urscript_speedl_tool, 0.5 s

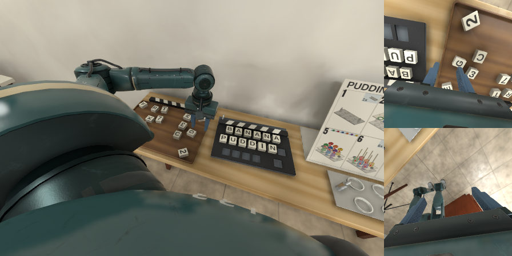R 409 262 -94, 0 100 1, 71 1 -71, 110. L 31 437 416, -1 100 1, -94 -2 35, 42. Base. Head 45 47. Camera 508, 0 74 68, 100 0 0

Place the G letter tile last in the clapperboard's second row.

speedl(in_tool([0.000, 0.000, 0.000, 0.00, 0.00, 0.00]), a=5) # right
rq_move(0) # right
speedl(in_tool([0.005, 0.056, 0.041, 0.01, 0.00, 0.31]), a=5) # left
rq_move(157) # left
set_base([0.000, 0.000, 0.000])
set_head([0.00, 0.00])
